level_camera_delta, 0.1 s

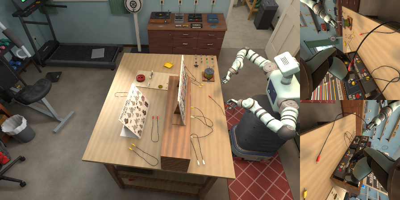R 603 1214 1242, -66 72 19, -27 0 -96, 10, tips 14 24 90, 14 56 92, 5 36 63. L 560 1197 926, -70 71 -4, 5 0 -100, 2, tips 17 -28 91, 15 -48 92, 5 -37 53. Base. Camera 1413, -5 76 65, 100 6 0

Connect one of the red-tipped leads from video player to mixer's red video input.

R494509498499508498501t500500500i500500500m500500500 L500500500500500500498t499496498i501504498m500500500 B500500500
